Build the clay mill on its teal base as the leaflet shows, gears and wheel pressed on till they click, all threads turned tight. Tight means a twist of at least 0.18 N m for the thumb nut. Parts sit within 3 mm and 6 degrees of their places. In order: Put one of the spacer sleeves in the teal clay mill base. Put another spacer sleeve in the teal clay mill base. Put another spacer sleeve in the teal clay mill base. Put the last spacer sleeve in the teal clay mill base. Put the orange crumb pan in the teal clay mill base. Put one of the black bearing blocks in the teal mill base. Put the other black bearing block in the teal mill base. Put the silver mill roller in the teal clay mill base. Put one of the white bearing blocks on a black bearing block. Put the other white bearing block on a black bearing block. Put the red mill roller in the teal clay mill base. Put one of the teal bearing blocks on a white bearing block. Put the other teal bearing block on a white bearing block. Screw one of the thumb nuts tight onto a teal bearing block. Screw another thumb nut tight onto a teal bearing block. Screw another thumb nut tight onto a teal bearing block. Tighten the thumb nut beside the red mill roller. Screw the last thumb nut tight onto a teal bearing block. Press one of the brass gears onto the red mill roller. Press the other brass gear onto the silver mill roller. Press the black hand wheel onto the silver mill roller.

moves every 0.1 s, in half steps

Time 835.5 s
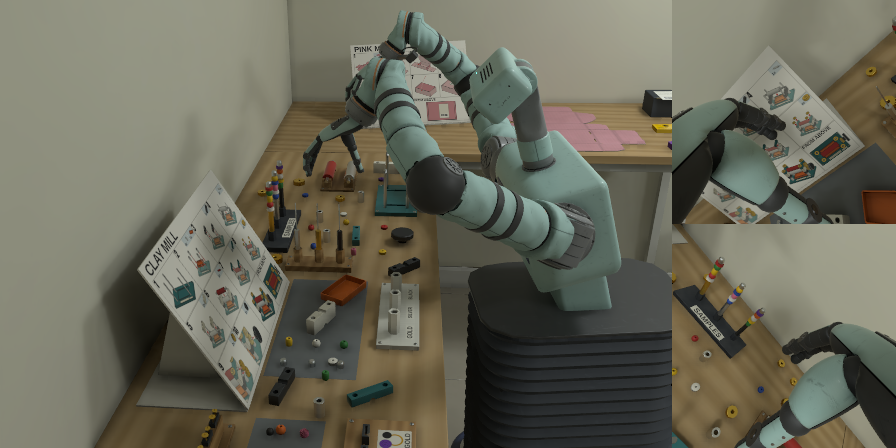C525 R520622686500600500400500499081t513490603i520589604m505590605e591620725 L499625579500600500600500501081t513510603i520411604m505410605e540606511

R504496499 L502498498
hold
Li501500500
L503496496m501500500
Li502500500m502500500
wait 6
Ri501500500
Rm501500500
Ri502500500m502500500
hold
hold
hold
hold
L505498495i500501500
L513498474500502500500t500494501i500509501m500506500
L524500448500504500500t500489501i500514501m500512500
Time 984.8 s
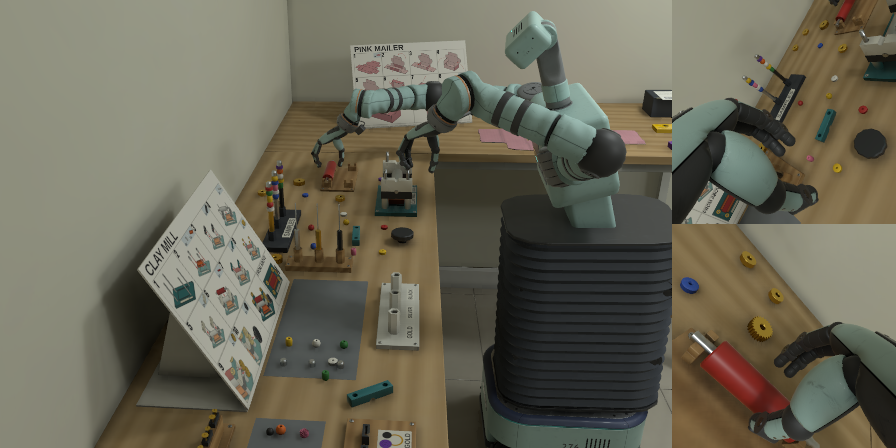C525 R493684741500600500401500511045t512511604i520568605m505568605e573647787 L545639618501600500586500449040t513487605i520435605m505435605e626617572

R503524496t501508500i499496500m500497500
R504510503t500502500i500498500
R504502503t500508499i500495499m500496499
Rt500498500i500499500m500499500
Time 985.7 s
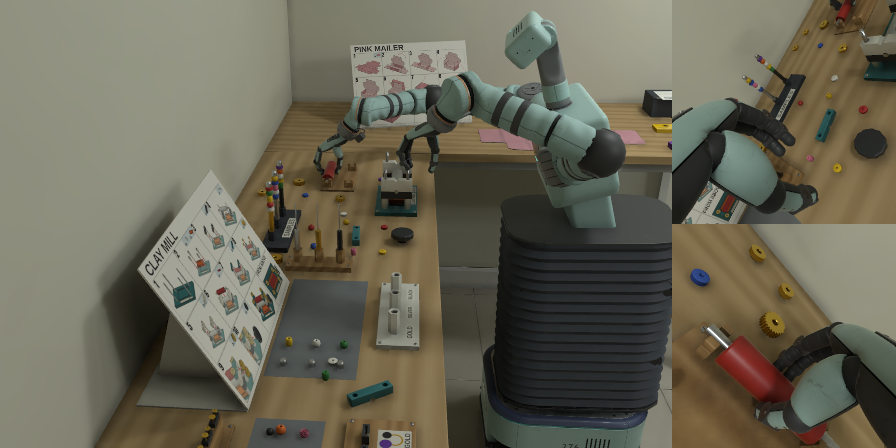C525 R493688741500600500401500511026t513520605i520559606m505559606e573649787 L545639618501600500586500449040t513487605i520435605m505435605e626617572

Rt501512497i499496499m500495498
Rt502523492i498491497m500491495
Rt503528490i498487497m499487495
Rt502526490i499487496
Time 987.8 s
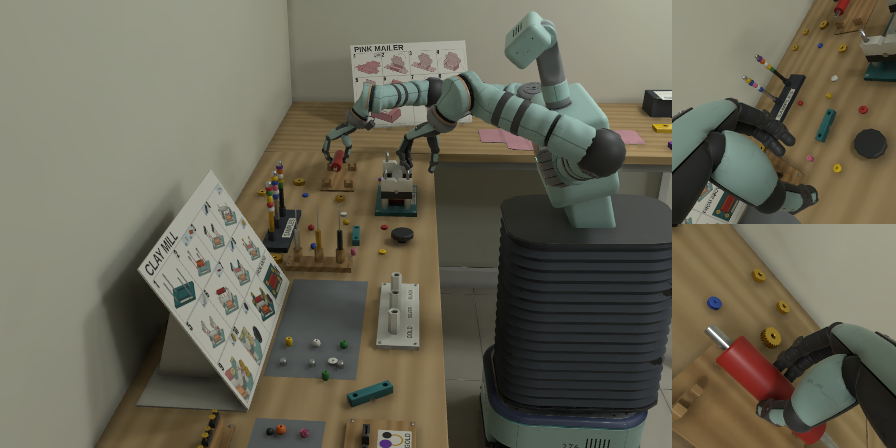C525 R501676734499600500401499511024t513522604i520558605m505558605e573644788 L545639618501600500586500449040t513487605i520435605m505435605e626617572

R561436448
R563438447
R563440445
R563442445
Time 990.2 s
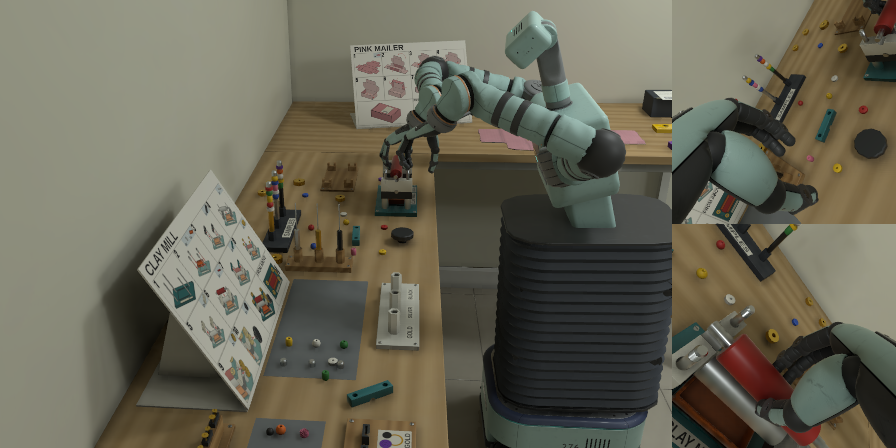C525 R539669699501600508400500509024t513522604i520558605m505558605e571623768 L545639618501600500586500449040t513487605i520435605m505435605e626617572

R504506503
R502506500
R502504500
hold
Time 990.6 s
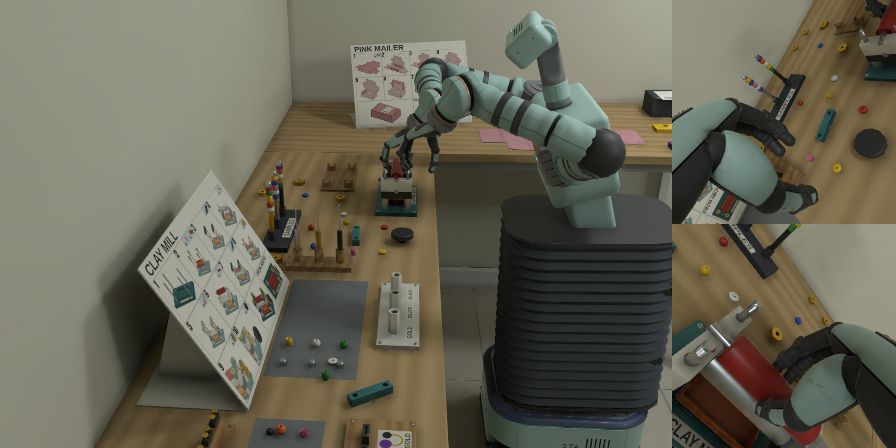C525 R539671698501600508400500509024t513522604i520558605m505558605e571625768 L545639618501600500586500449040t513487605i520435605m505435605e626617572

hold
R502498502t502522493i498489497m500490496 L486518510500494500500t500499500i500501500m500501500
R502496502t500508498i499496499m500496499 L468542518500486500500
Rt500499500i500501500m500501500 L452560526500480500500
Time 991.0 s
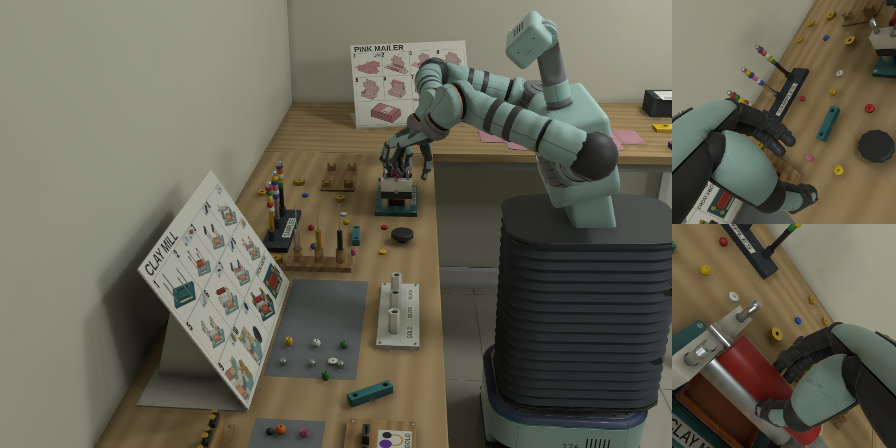C525 R539671698501600508400500509025t513521604i520558605m505558605e571625768 L540646620501600500589499455039t513487605i520435605m505435605e622618572

R502494502t500499500i500501500m500501500 L446572528500476502500
Rt500499500i500502500m500502500 L443576530500474502500
R504492503t500499500i500502500m500502500 L443576532500474502500
R504482503t500494500i500505500m500505500 L441576532500474502500
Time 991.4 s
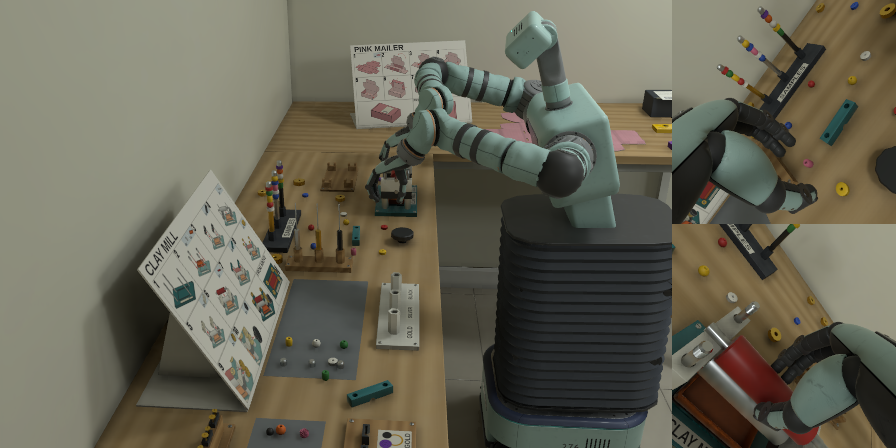C525 R539670699501600508400500509030t513518605i520561605m505561606e571624768 L527663627501600501596499473038t513486605i520436605m505436605e608627573

R503470507500498500500t500492500i500507500m500506500 L441576532500474502500
R509456530500496500500t500494500i500505500 L441576532500476502500
R516444556500494500500 L443572530498476502500
R524446580498490500500 L452560528498478502500
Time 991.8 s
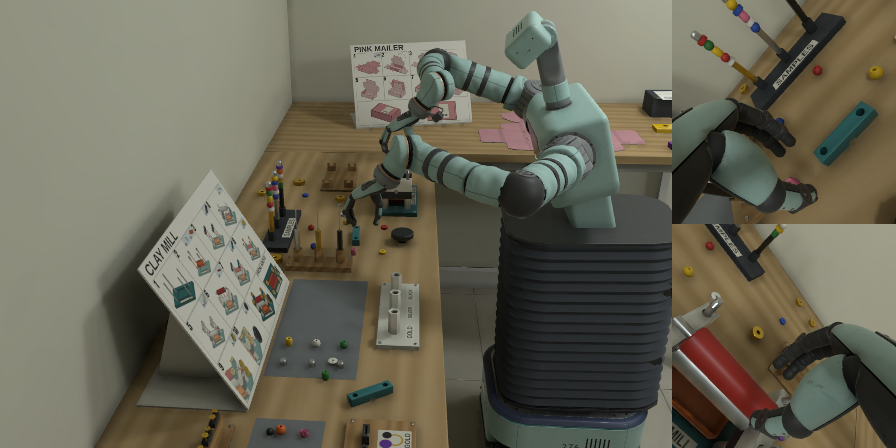C525 R541660707500600508400500505042t513512605i520567605m505566606e574619774 L514680633501600500600499491038t513486605i520436605m505436605e592639578

R525456592498488500500e531504597 L465544522500484502500
R526464599498488500500e538514599 L484522511500492502500e477514516
R526468599498488500500e547516598 Le493502505
R528468601498488500500e557516596
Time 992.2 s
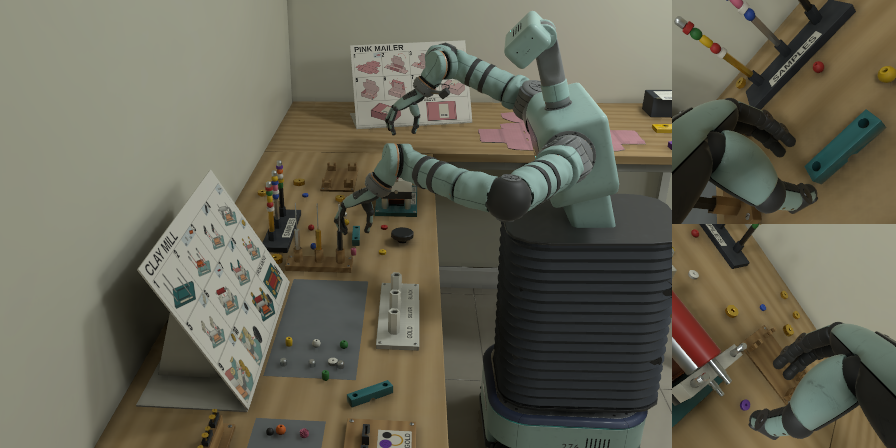C525 R546653728499600505400499496042t513512605i520567605m505566606e583620796 L510685635500600500600500496038t513486605i520436605m505436605e587642581

R528474601498488498500e564520591
R526474602498488498500e573518587
R524476602498488498500e581520580
R526476601498488498500e587516569
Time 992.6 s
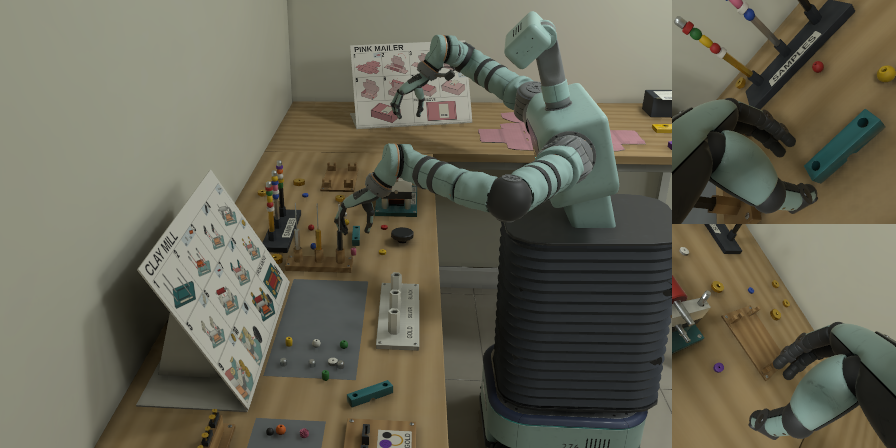C525 R551648750500600503401500486042t513512605i520567605m505566606e600624816 L510685635500600500600500496038t513486605i520436605m505436605e587643581

R528476601500488498500e596514565
R526478601500488500500
R526478601498490500500
R526478601498490498500
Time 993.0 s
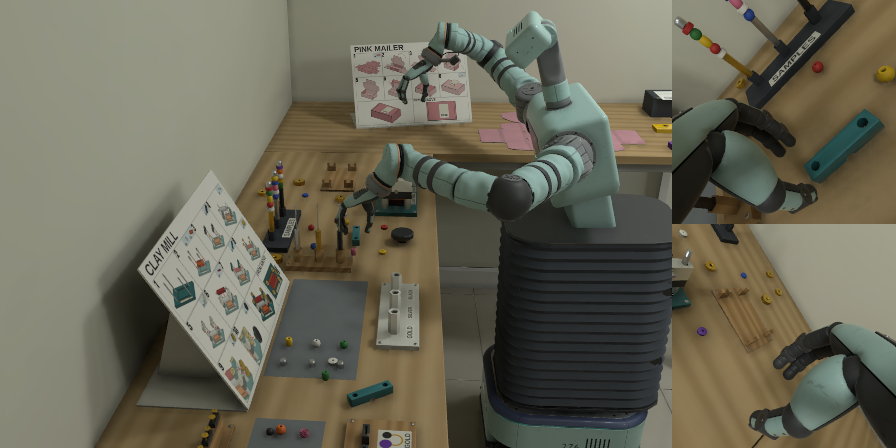C525 R557643772500600502402500478042t513512605i520567605m505566606e623625828 L510685635500600500600500496038t513486605i520436605m505436605e587643581

R526480601498488498500
R526480601498486500500
R525480596500488500500
R521486581500490500500
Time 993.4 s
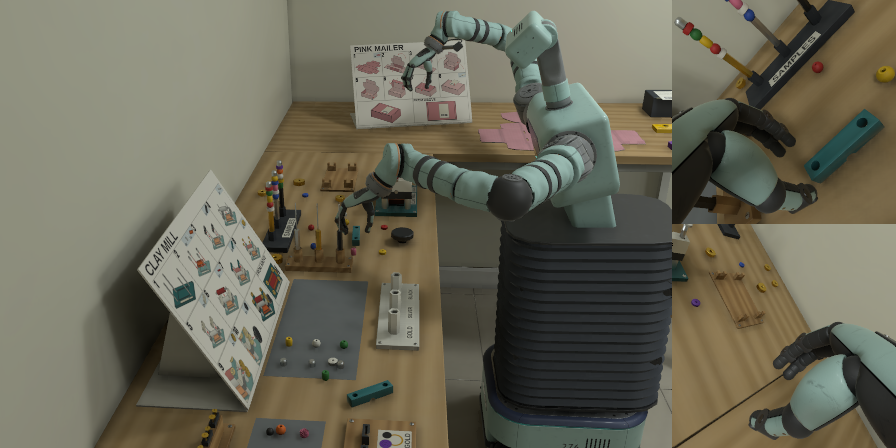C525 R562640793500600500405500469042t513512605i520567605m505566606e647618828 L510685635500600500600500496038t513486605i520436605m505436605e587643581

R517492560500492500500
R510496532
hold
hold
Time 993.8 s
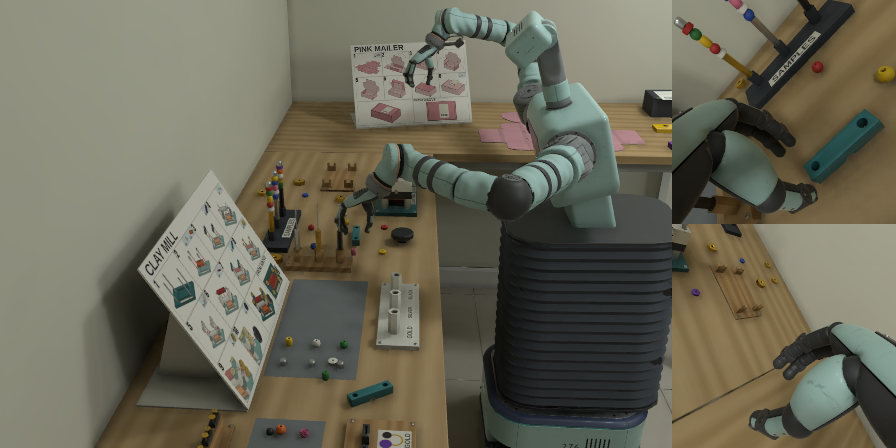C525 R563639799500600500406500467042t513512605i520567605m505566606e653616827 L510685635500600500600500496038t513486605i520436605m505436605e587643581

R502496498
L502500502t500497500i500503500m500503500
L502516511t500495500i500505500m500505500
L501534518500500502500t500495500
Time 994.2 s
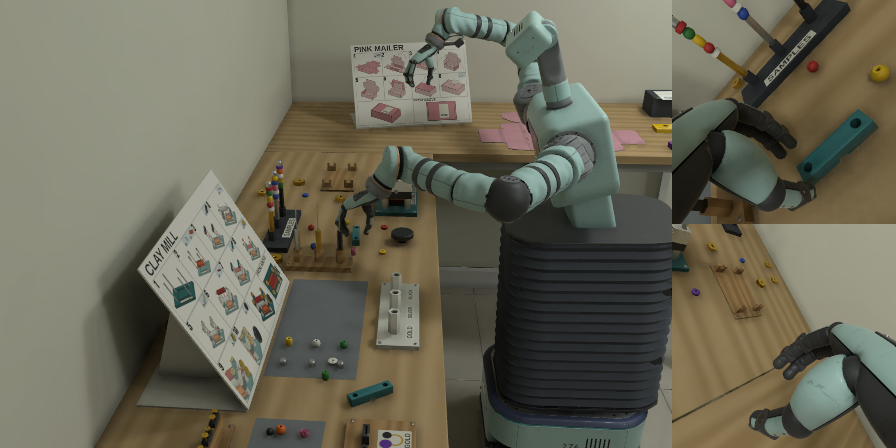C525 R563639799500600500406500467042t513512605i520567605m505566606e653616827 L510688637500600500600500496032t513483605i520439605m505439605e586644581

L499534514m500502500
L501524506t501487497i499506499m500506498
L504512499t500496499i500502499m500502499
Lt500501500i500499500m500499500
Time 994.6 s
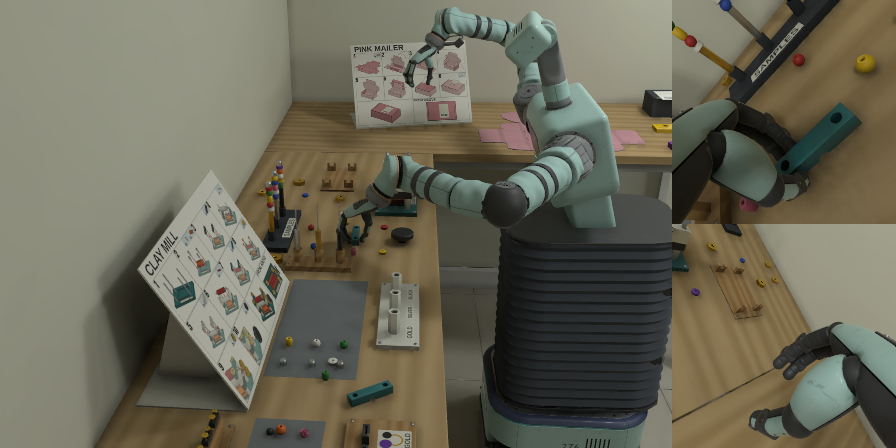C525 R563639799500600500406500467042t513512605i520567605m505566606e653616827 L510693638500600500600500496020t513476603i520443605m505443604e585647582

hold
hold
Lt500499500i500502500m500502500
Lt500496500i500504500m500504500
Li500504500
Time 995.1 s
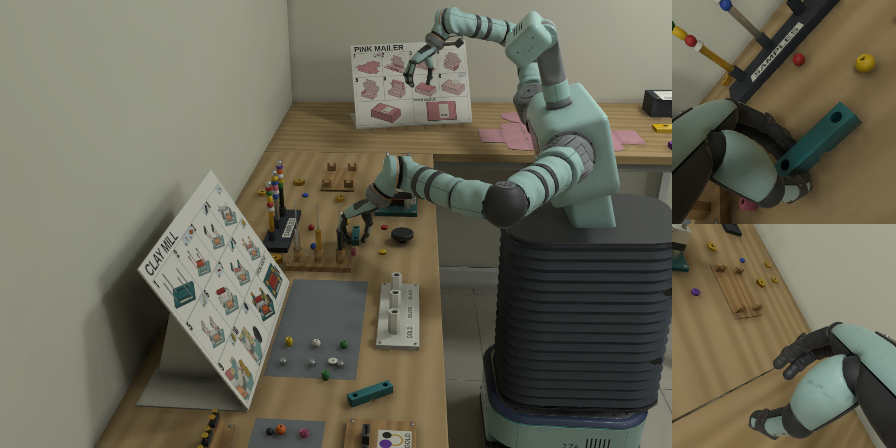C525 R563639799500600500406500467042t513512605i520567605m505566606e653616827 L510693638500600500600500496021t513477604i520444605m505443605e585647582

Li500504500m500504500
Lt500497500i500504500m500504500
Li500504500m500504500
Lt500502500i500505500m500504500
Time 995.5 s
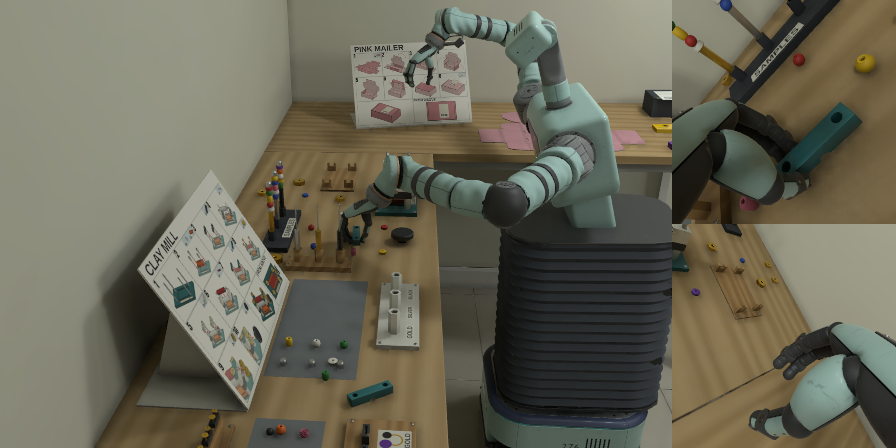C525 R563639799500600500406500467042t513512605i520567605m505566606e653616827 L510693638499600500600501496016t513476604i520447605m505447605e585647582

Lt500496499i500502499m500501499
Lt501483494i499506497m500505497
Lt503472489i498510496m499509495
Lt503473488i498512495m499512494
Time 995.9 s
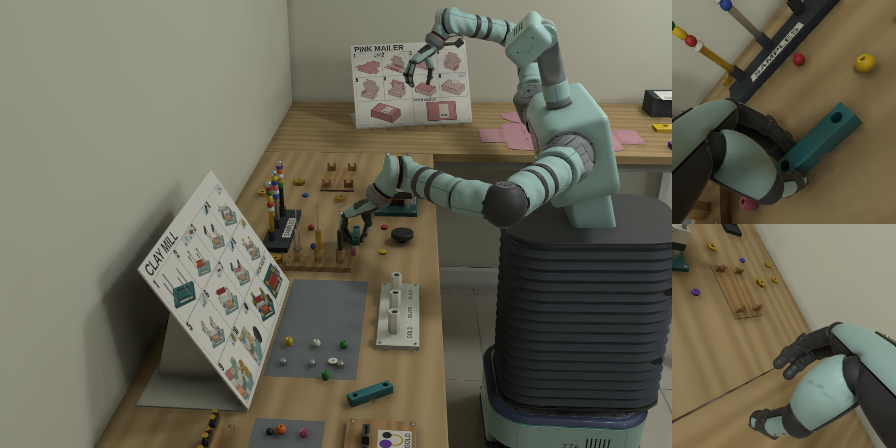C525 R563639799500600500406500467042t513512605i520567605m505566606e653616827 L510693638500600500600500496012t513473603i520448605m505448604e585647582

Li498513495
Lt503475489i498514495m500513494
hold
hold
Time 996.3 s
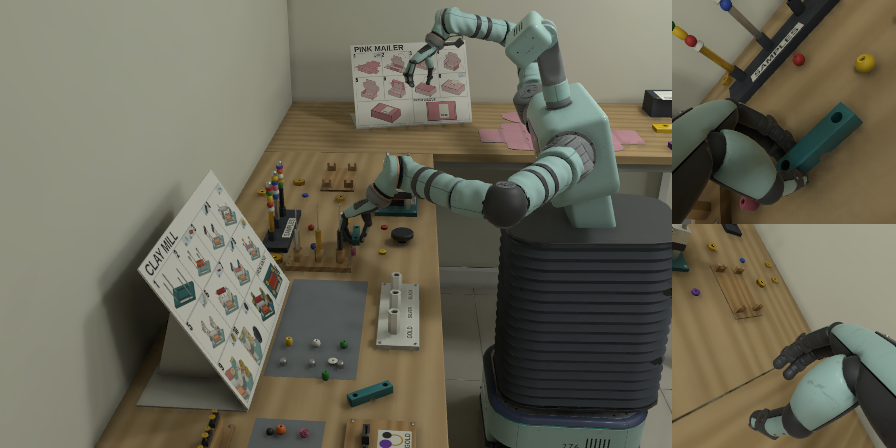C525 R563639799500600500406500467042t513512605i520567605m505566606e653616827 L510693638500600500600500496012t513473604i520448605m506448604e585647582

L500484500
L502468500500502500500
L503448505498514500500
L506434511498526500500
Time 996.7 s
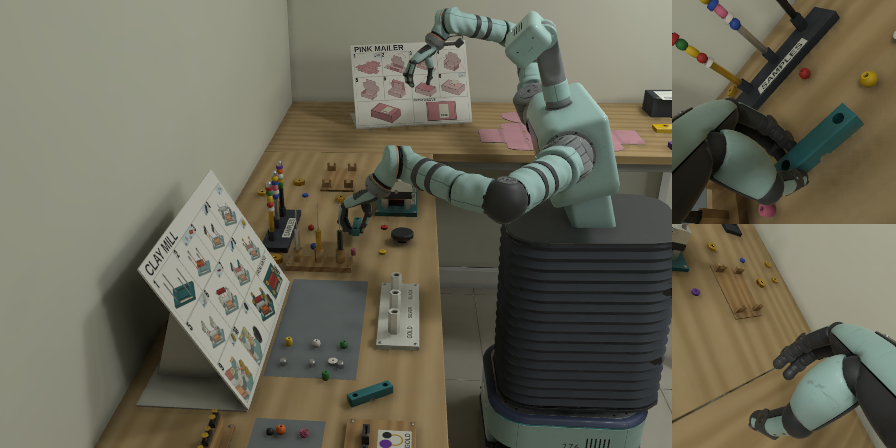C525 R563639799500600500406500467042t513512605i520567605m505566606e653616827 L510685639500600499599500489012t513473604i520448605m506448604e585644582

L510430524500534500500
L514430535502538500500
L514434543500538500500
L517440550500536500500
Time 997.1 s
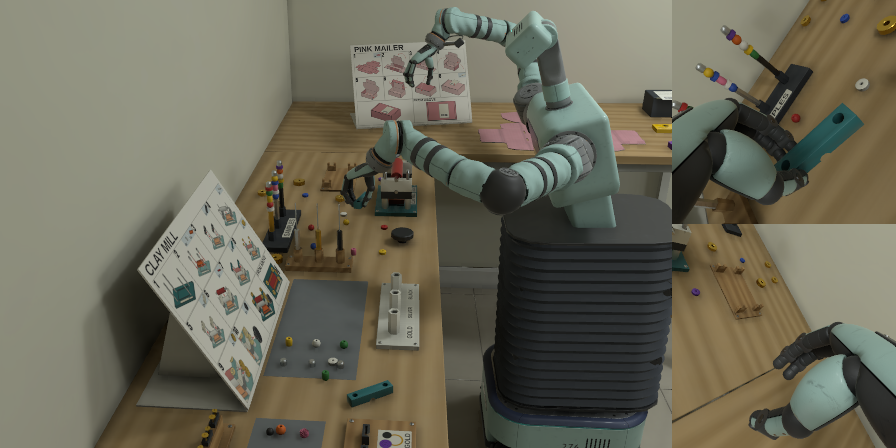C525 R563639799500600500406500467042t513512605i520567605m505566606e653616827 L513671647499600499593500462012t513473604i520448605m506448604e584640583

R502498500 L520446555500538500500
L521452559500538500500
L521458563500536498500
L522462565500536498500
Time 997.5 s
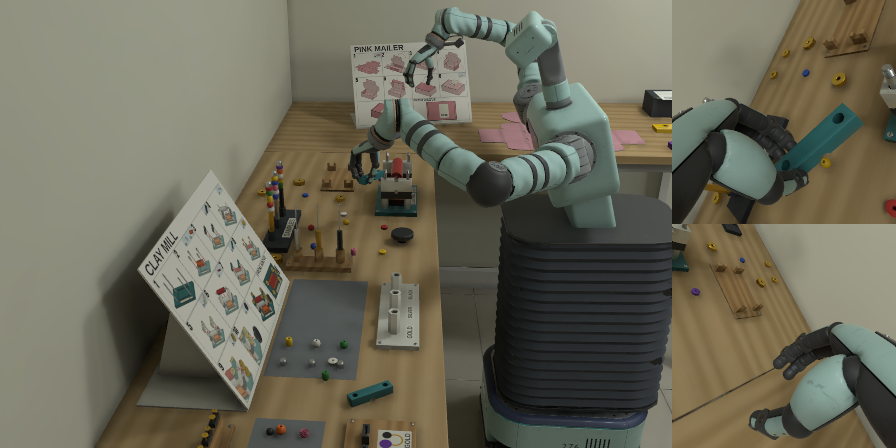C525 R563639799500600500406500467042t513512605i520567605m505566606e653616827 L517661661500600499578499438012t513473604i520448605m506448604e578638589

L524468568502538500500
L524472570502538500500
L524476570500536500500
L525480572500536500500
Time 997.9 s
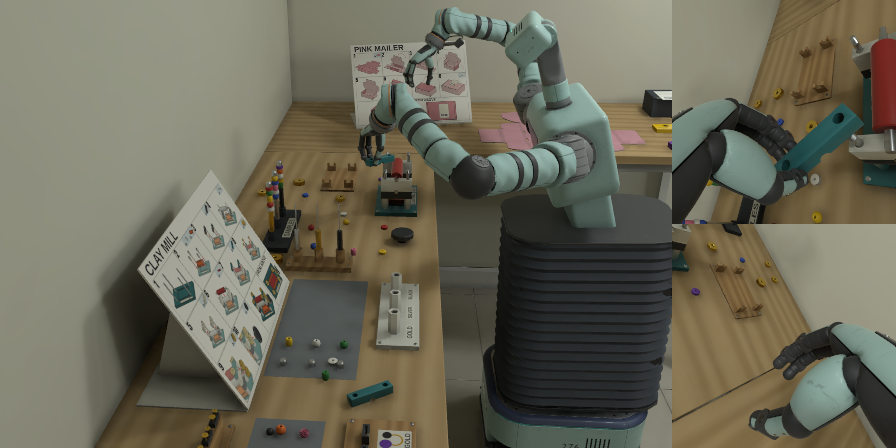C525 R563639799500600500406500467042t513512605i520567605m505566606e653616827 L522656676499600499558499418012t513473604i520448605m506448604e571638597

L525484572502538500500
L525488572502538500500
L525492572500536500500
L525498574500536500500
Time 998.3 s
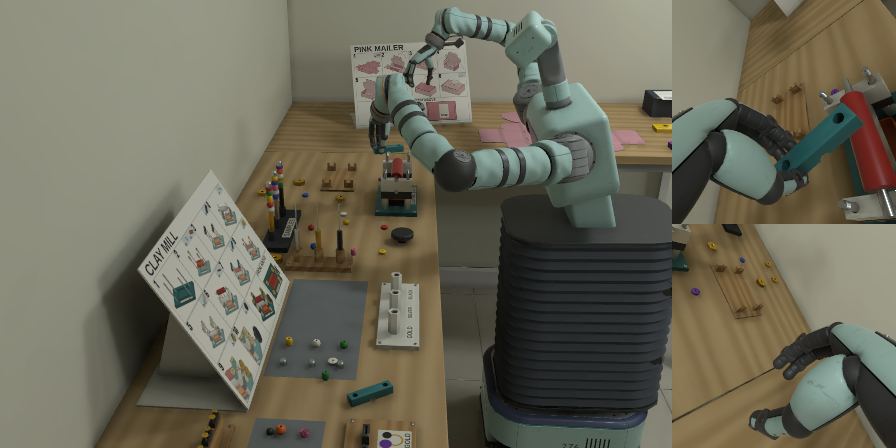C525 R563639799500600500406500467042t513512605i520567605m505566606e653616827 L527654693499600499532499405012t513473604i520448605m506448604e564639609

L525502574500538500500
L525506572500538498500
L524510570502536500500
L524514566502536500500
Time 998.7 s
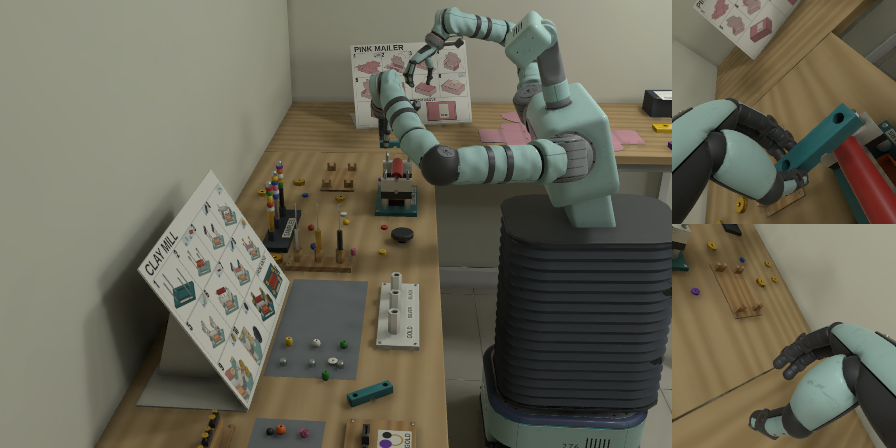C525 R563639799500600500406500467042t513512605i520567605m505566606e653616827 L532657709500600499504499400012t513473604i520448605m506448604e558641623

L521520551502530500500t504475489
L512520533500522500500
L507512516
L504502503502504500500
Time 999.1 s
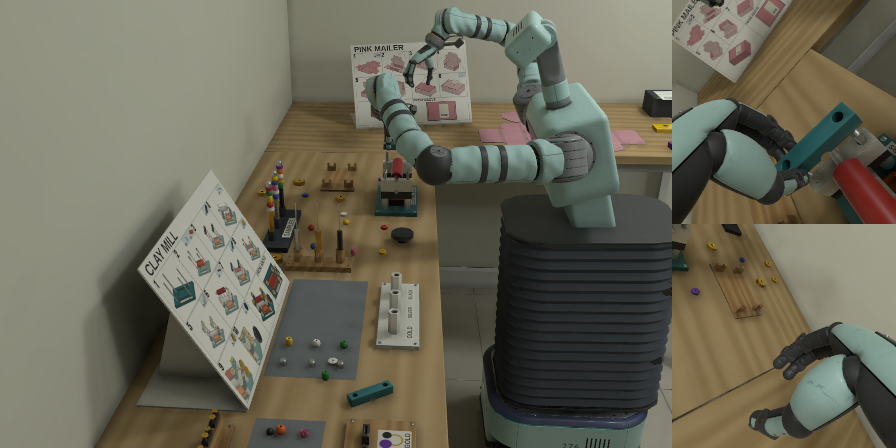C525 R563639799500600500406500467042t513512605i520567605m505566606e653616827 L534661716500600499490499401012t514473604i520448605m506448604e557644632

L503498496502500500500
L503496496
hold
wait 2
L501496496
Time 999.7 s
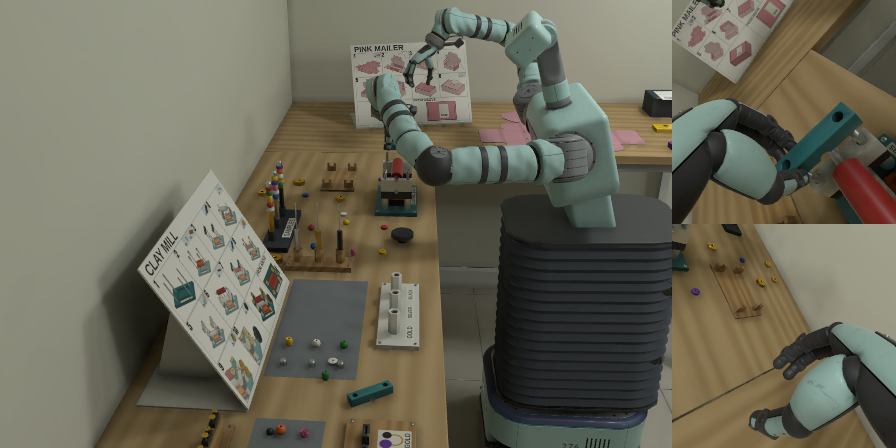C525 R563639799500600500406500467042t513512605i520567605m505566606e653616827 L534661716500600500490500400012t514473604i520448605m506448604e557644631

hold
L503496496
hold
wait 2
L500500498502500498500
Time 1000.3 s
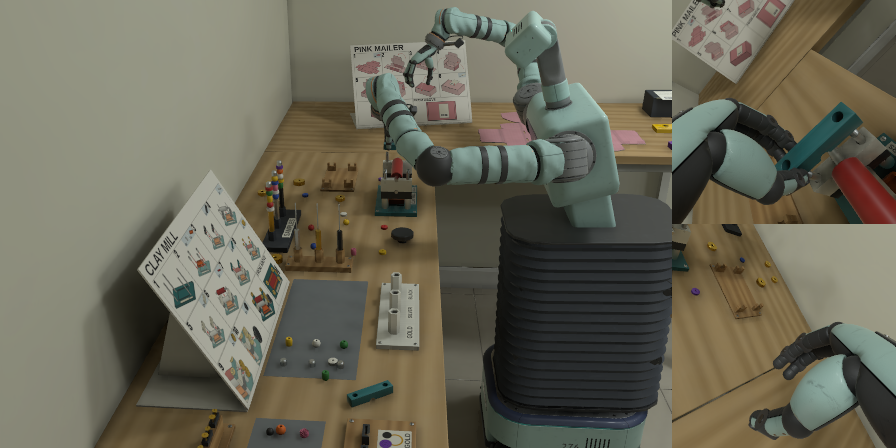C525 R563639799500600500406500467042t513512605i520567605m505566606e653616827 L534660715500600500490500400012t514473604i520448605m506448604e557644631

L500502498503500496500
L500506498
L500508498
L503508496
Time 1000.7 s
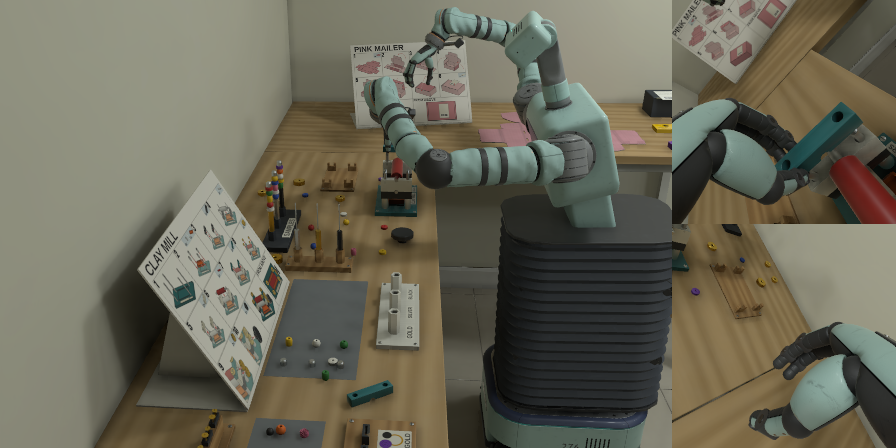C525 R563639799500600500406500467042t513512605i520567605m505566606e653616827 L534662716502600501490501400012t514473604i520448605m506448604e557646631

L503508496
L503508496
L502508498
L502508498
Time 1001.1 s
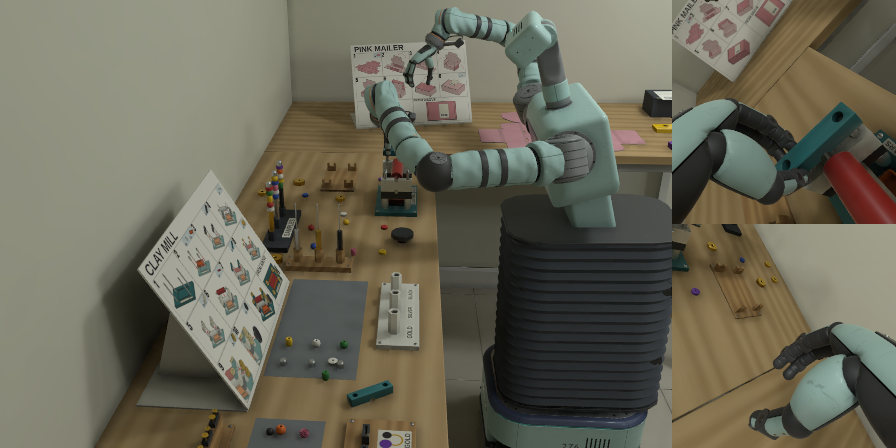C525 R563639799500600500406500467042t513512605i520567605m505566606e653616827 L534665715501600501490501400012t514473604i520448605m506448604e557647631

L502508498
L502508498
L503508496
L503508496
